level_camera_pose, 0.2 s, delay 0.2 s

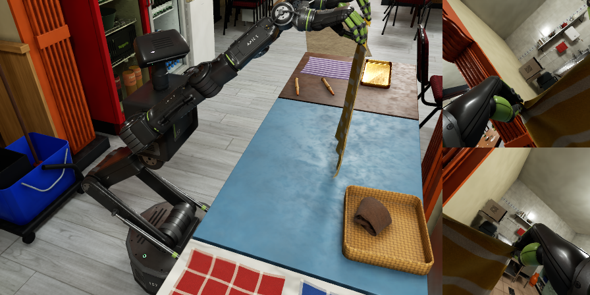R 375 335 978, 70 65 -30, 60 -76 -25, 0, tips 15 45 123, 22 51 126, 4 48 126, -12 47 122, -27 49 109. L 455 337 1180, 71 65 -28, -60 76 23, 0, tips 15 -41 123, 22 -53 126, 5 -45 124, -13 -47 122, -28 -49 109. Base. Camera 1661, -1 58 82, 100 3 0
R594584495570565470560424475000t500500500i500500500m500500500r500500500l500500500 L614584545571565472440576523000t500500500i500500500m500500500r500500500l500500500 B500500500

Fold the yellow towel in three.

R594584495570564470559424475000t507539474i496473486m501486491l500501500 Lt506463478i495529485m500510494l500499500
